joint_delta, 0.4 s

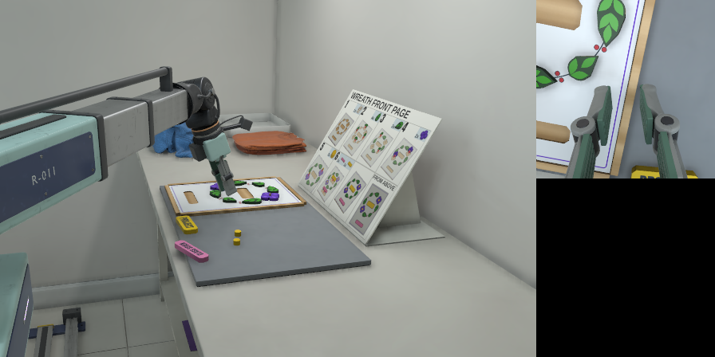R joints -57 91 141 142 -14 -77 45, 533 639 76, 33 8 -94, 23 -97 0, 24. Torso joints 564. Base. Camera 253 -558 476, 29 91 -30, 95 -30 2

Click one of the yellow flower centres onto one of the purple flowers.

R573511470470606410307500
